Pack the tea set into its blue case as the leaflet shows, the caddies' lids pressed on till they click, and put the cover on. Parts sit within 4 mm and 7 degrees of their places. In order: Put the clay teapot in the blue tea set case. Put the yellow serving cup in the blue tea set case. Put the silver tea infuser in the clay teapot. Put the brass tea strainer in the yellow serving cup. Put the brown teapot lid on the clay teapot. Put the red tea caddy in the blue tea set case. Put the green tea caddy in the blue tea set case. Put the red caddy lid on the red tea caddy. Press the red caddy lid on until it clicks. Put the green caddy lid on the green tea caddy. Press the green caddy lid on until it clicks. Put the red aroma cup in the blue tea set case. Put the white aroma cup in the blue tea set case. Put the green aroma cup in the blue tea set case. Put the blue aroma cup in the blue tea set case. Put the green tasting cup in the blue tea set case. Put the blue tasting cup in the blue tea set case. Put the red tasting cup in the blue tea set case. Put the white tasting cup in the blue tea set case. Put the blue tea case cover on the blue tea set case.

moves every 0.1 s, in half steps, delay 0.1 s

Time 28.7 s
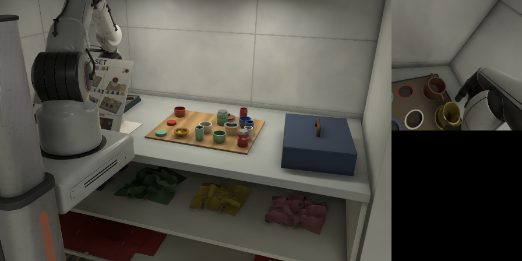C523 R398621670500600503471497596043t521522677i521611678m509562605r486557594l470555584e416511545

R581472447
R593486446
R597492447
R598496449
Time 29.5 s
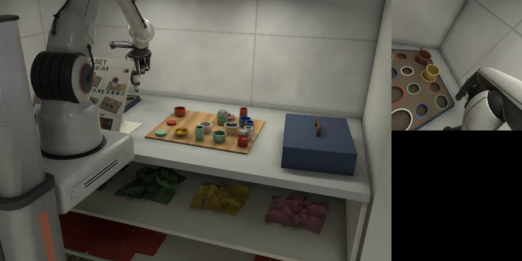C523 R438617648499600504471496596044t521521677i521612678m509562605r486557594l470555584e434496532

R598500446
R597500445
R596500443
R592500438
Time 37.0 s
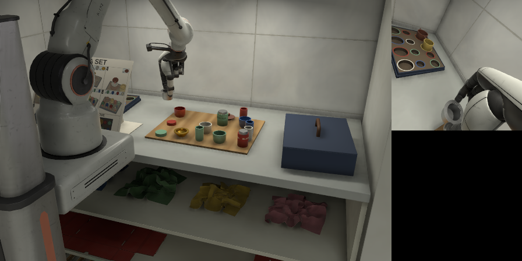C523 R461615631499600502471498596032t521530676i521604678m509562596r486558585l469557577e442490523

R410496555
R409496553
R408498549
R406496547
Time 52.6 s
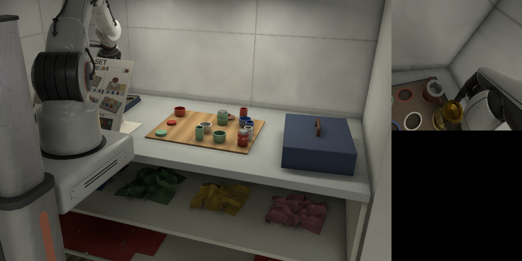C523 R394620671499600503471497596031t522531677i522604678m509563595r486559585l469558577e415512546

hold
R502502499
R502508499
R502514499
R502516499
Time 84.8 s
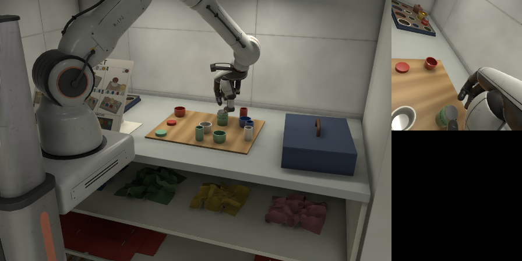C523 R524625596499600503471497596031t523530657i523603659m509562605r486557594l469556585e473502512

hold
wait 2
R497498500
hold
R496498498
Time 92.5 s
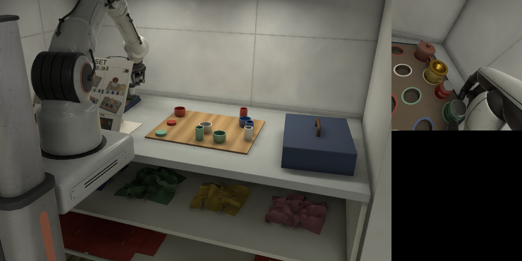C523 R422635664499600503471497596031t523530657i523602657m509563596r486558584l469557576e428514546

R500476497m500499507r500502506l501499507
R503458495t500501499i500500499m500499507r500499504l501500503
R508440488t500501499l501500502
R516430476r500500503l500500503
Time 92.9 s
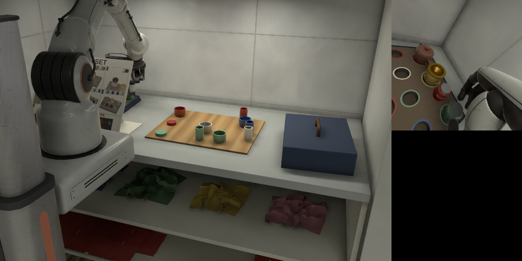C523 R422629664499600503471497596029t523531656i523602657m509562604r486559590l469556582e428509543

R531428459r500500503
R544436440
R556450427r500499502l501500501
R561464420r500499501l501500500
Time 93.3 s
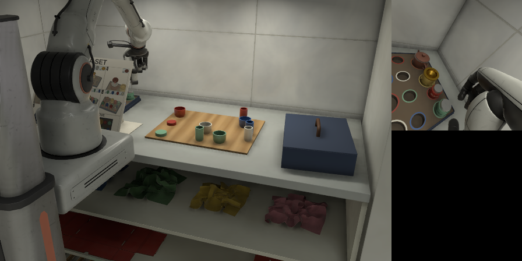C523 R431613652499600504471496596029t523532655i523602656m509562605r486558593l469556585e430496532

R564478415
R566486413
R564494415
R566498413
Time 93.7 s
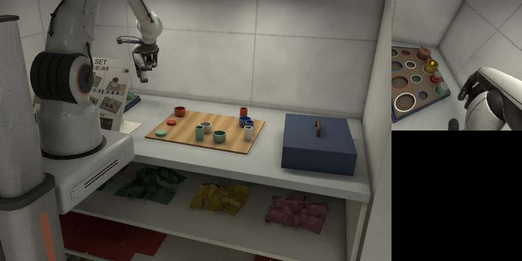C523 R443610637499600504471496596029t523532655i523602656m509562605r486557594l470556585e435487521

R566504413
R566508413
R563516416
R561524417
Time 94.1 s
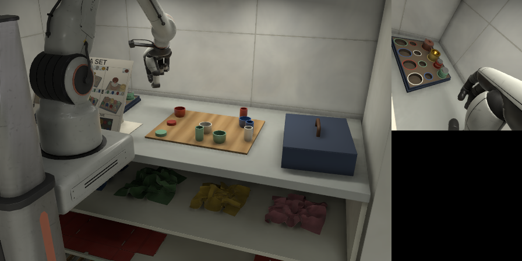C523 R457610619499600504471496596029t523532655i523602656m509562605r486557594l470556585e439482512

R560536419
R556548427
R548566436
R537576451
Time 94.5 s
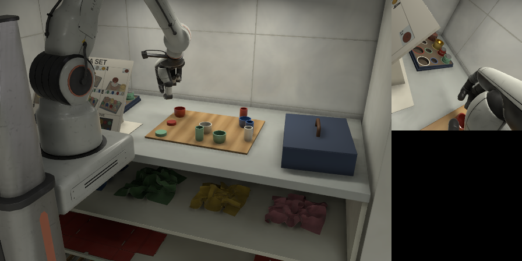C523 R470621601498600504471496595029t523532655i523602656m509562605r486557594l470556585e446483510

R523574468
R511562483
R505544491
R502528496500500497500
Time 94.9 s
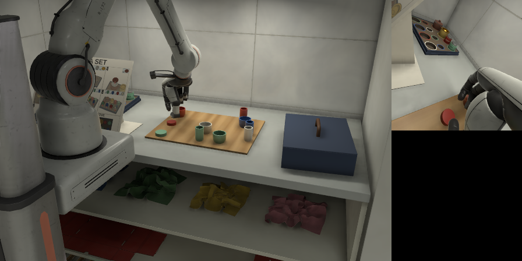C523 R474634596498600503470497595029t523532655i523602656m509562605r486557594l470556585e453489515

R500512497
hold
hold
hold
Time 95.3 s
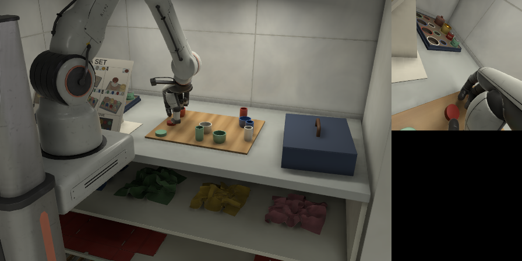C523 R474637596499600503470497595029t523532655i523602656m509562605r486557594l470556585e453490516

hold
R499498498
R497498500
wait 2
R500504497
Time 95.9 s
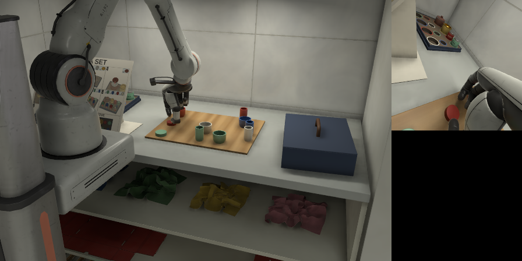C523 R474637596499600503470497595029t523532655i523602656m509562605r486557594l470556585e453490516

R500510497
R500516497
R500518497
R500516497
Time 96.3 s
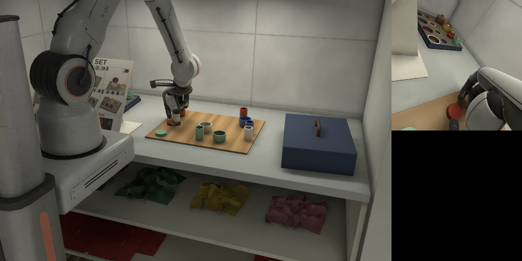C523 R474640596499600503470497595029t523532655i523602656m509562605r486557594l470556585e454492517

R500512497
R502504499
hold
hold
R499500498
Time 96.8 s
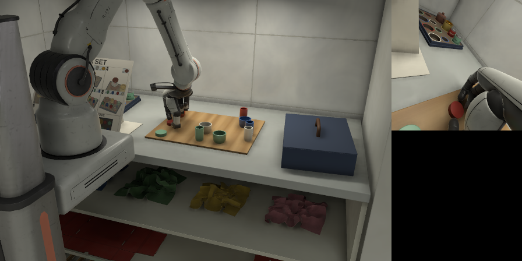C523 R474642596499600503470497595028t523532654i523601656m509562605r486557594l470556585e455492518

R499498498t500505500i500497500
Rt501507500i500495500
hold
Rt501504500i501495500
Ri500495500
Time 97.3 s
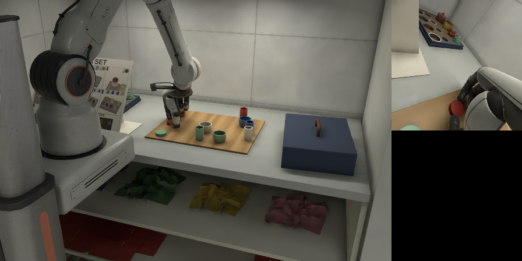C523 R474642596499600503470497595019t524539654i524596657m509562605r486557594l470556585e455492518

Ri500495500
Rt500499499i500499499m500500499r500500499l500500499
Rt500500499i501499499m500500496r500500496l500500496
Ri500499499m500500495l501500496
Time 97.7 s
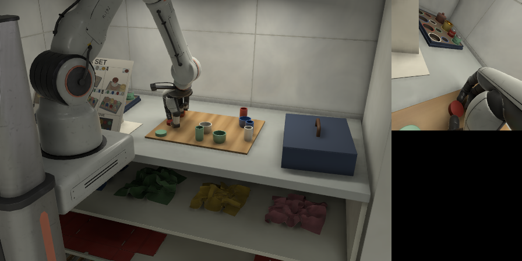C523 R474642596499600503470497595019t524538654i524595656m509562604r486557592l470556583e455492518

Rt500503499i500497499m500500495r500500496l501501496
Rt500503500m500500496r500500496l501501496
Rm500500496r500500496
Rm500500496r500501497l500501497
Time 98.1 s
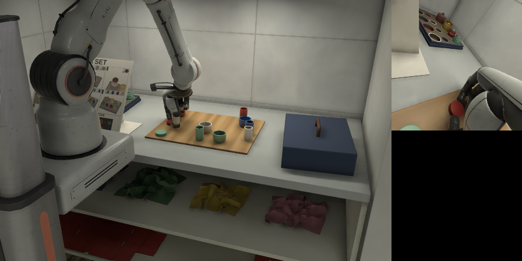C523 R474642596499600503470497595018t524539654i524594656m509562597r486557586l470557578e455492518

R500496497r499502498
R500482497r499502498
R498468501
R489456517
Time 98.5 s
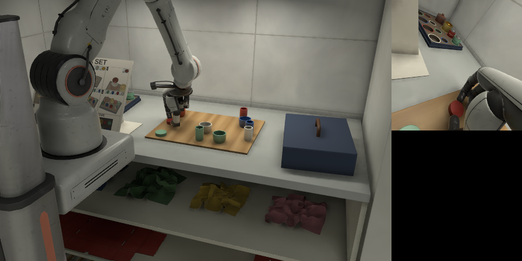C523 R474637597499600503470497595018t524539655i524594656m509562595r486559584l469558576e454490516

R477454538
R472458566
R470468585
R472478597
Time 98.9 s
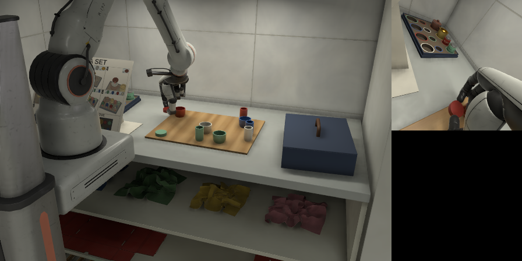C523 R468630612499600502470498595018t524539655i524594656m509562595r486559584l469558576e448490519

R474484600
R476488599
R472488600
R461490596
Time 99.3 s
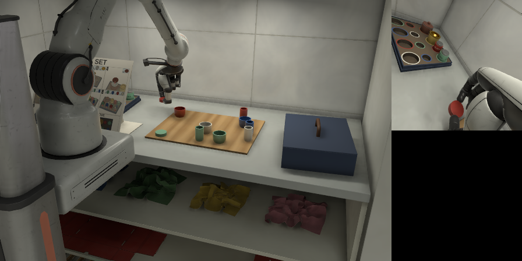C523 R463628632499600501470498595018t524539655i524594656m509562595r486559584l469558576e446497529

R450490589
R435490578
R421490564
R408490549
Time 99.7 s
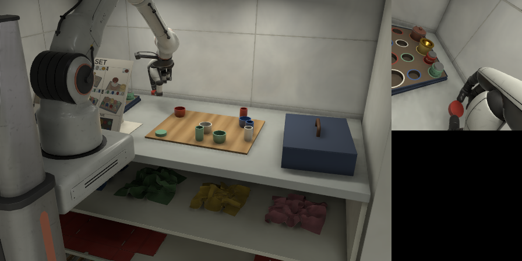C523 R447626651499600502470498595018t524539655i524594656m509562595r486559584l469558576e440503537

R403490537503500500500
R399492532
R397492529
R402490530
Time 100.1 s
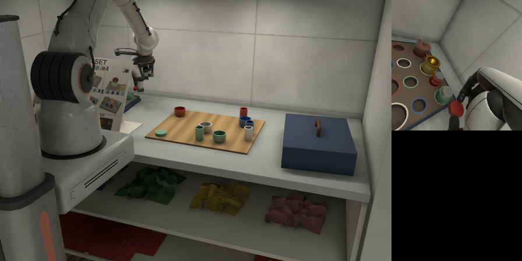C523 R425625658499600502470498595018t524539655i524594656m509562595r486559584l469558576e430505540

R408490533
R423494533
R439498533
R462502527
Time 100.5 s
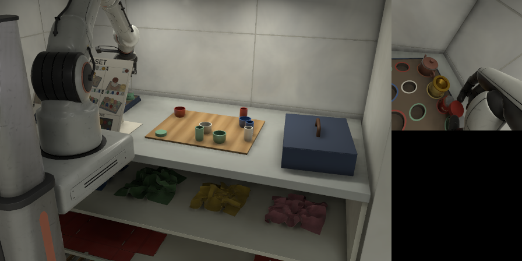C523 R409625666500600502470498595018t524539655i524594656m509562595r486559584l469558576e422509544

R479508515
hold
R499500498
hold
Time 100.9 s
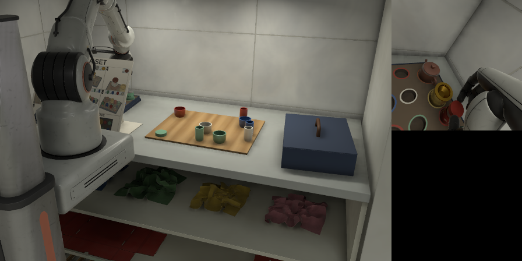C523 R408626667500600502470498595018t524539655i524594656m509562595r486559584l469558576e421511545

hold
hold
hold
R503496497
hold
